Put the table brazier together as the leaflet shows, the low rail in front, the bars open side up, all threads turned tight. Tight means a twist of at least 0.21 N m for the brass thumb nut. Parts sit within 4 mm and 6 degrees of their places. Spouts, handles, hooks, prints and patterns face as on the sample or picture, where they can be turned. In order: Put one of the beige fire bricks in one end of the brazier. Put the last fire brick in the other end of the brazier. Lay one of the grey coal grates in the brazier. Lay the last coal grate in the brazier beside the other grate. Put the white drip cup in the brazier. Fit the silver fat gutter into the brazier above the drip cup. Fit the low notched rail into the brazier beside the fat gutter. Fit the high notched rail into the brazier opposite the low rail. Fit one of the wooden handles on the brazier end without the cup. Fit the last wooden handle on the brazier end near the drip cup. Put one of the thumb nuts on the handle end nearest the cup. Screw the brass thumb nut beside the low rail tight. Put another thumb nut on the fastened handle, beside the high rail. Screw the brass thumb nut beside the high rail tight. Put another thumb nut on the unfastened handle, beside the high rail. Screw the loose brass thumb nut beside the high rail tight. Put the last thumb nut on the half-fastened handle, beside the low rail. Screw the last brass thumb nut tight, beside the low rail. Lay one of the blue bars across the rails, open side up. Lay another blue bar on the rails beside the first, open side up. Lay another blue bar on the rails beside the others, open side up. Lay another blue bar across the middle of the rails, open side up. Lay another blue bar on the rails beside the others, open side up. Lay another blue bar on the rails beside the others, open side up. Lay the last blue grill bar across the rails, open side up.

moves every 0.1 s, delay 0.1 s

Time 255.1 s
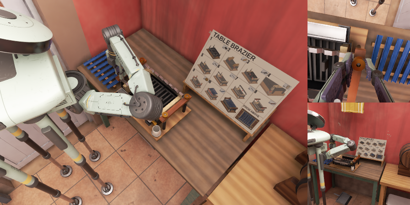C558 R457715430500600500428500570026e492664348

R500499500500559500500e501501500
R500499500500560500495e500500499
R500499500500559500500e500500500
R500499500500559500500e499499499
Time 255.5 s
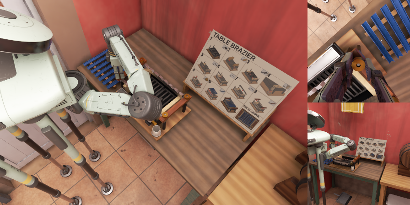C558 R457715431500600500504500600025e492663348

R500499499500559500500e501502500
R500499499500559500500e500501500
R500499499500560500500e500501501
R500499499500560500500e499500500
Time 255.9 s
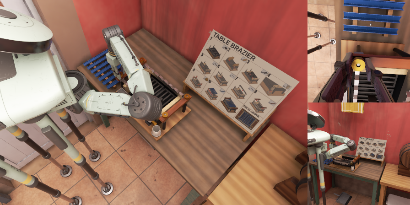C558 R457715431500600500569500572025e492663347

R499499499500560500500e500500501
R499499500500559500500e499498500
R499499500500559500500e501501502
R499499500500558500500e499499501
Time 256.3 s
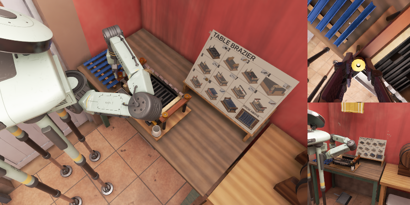C558 R457715430500600500599500485025e492663347

R499499500500559500500e500500501
R499499500500560500500e500499501
R499499500500560500500e501500501
R499500500500560500500e500499501
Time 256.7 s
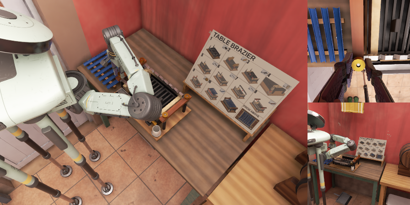C558 R457715430500600500556500417025e492664347

R499500501500560500500e501501502
R499500501500560500500e497494499
R499499501500552500510e499497500
R500499501500513500508e510515505
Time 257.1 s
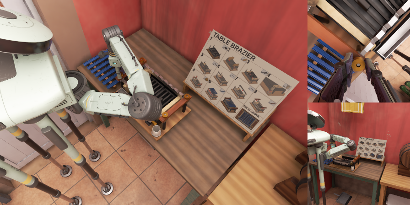C558 R457715430500600500476500403025e491663347

R500499501500470501500
R500499500500446501500e518534517
R500501500500441500500e510520511
R500501500500441499500e503505504
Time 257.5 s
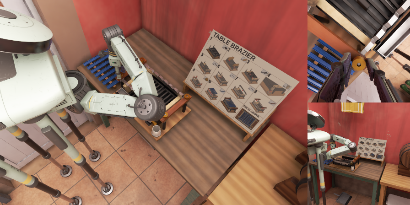C558 R457715431499600500495500400033e497672351

R500500500500441500500e498496500
R500500500500440500500e498496499
R500500500500441500500e501502500
R500500500500441500500e500500500
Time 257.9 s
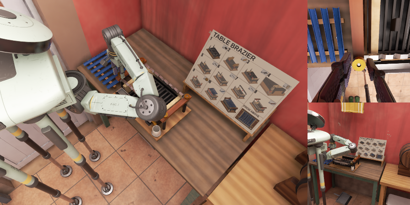C558 R457715430500600500571500430033e497673352

R500500500500441500500e500500500
R500500500500441500500e499497499
R500500500500441500500e500499500
R500500500500441500500e501502502
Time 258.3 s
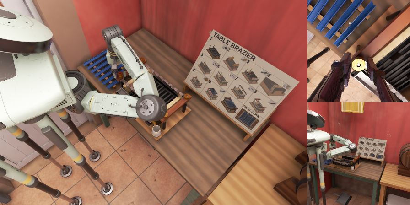C558 R457715430500600500600500506033e497673352

R500500500500440500500e500501501
R500500500500440500500e500500501
R500500500500442500500e499498499
R500500500500440500500e500499499
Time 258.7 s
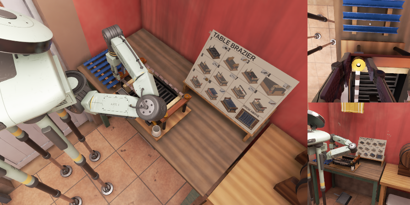C558 R457715430500600500563500577033e497673352

R500500500500440500500e501502501
R500500500500440500500e501501500
R500500500500441500500e500500499
R500500500500441500500e499497498
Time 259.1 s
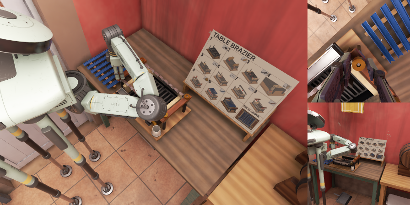C558 R457715430500600500495500600033e497674352

R500500500500441500500e500500499
R500500500500441500500e501502502
R500500500500444500500e502504501
R500499500500463500500e501501499
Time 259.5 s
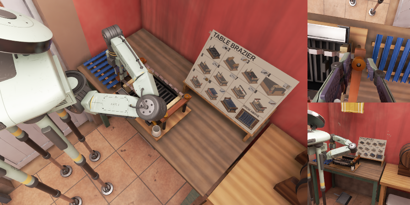C558 R457715430500600500417500555033e497674352

hold
R500500500500497500500
hold
hold
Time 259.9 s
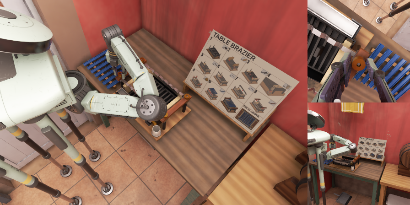C558 R457715430500600500403500525033e498674352

R500500500500524500488e492484492
R500500500500547500500
R500500500500558500500
R500500500500559500500e487478490
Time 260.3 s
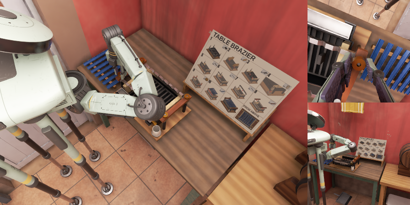C558 R457715431500600500410500545031e495668350

R500500500500559500500e494490495
R500500500500559500500e500500499
R500500499500560500495e501503500
R500500499500559500500e498498499
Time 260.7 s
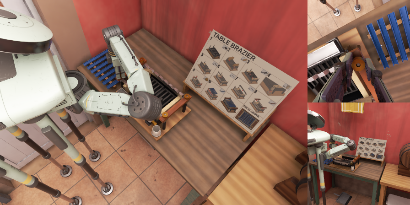C558 R457715431500600500483500599025e492663348

R500500499500561500500e499499499
R500500499500560500500e500500500
R500500499500560500500e501502501
R499500499500560500500e502503501
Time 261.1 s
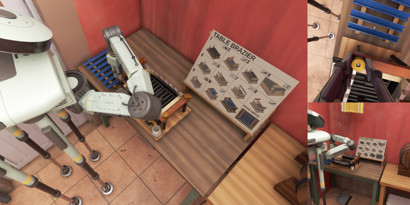C558 R457715431500600500553500585025e491663347

R499500499500560500500e501502501
R499500500500559500500e498497499
R499500500500560500500e499499500
R499500500500560500500e500500500
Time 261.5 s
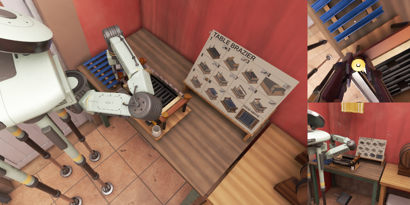C558 R457715430500600500600500508025e492663347

R499500500500558500500e501500501
R499500500500559500500e499498500
R499500500500560500500e501501501
R499500500500560500500e500500500
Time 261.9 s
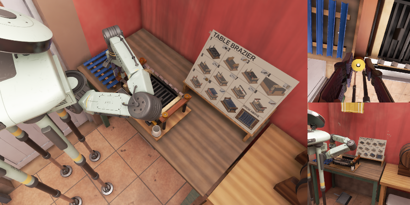C558 R457716430500600500580500439025e491663347

R499500501500558500500e501501501
R499500501500559500500e500499501
R500500501500560500500e501500501
R500500501500552500510e497494498
